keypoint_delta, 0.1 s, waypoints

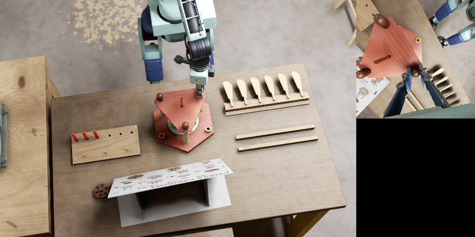R 21 1561 855, 1 100 0, 15 0 99, 23. Base. Camera 1747, -4 90 43, 100 4 0

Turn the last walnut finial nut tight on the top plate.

R499500499496499527506499475 B500500500
